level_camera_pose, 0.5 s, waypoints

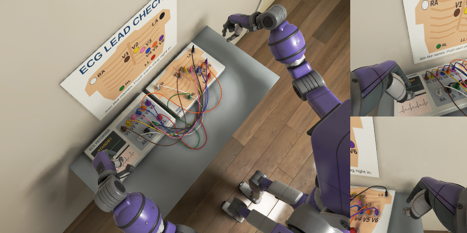R 215 901 633, -32 93 -19, -53 -1 85, 6, tips 15 32 124, 16 62 125, 6 43 74, -10 40 66. L -220 882 114, 22 93 29, 81 0 -59, 7, tips 15 -31 125, 16 -62 126, 7 -44 75, -10 -40 66. Base. Camera 1054, -1 96 29, 100 1 0
R554725408468593481447499585006t500500500i500500500m500500500r500500500 L445721279522593529581500441007t500500500i500500500m500500500r500500500 B500500500

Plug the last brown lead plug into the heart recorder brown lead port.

done
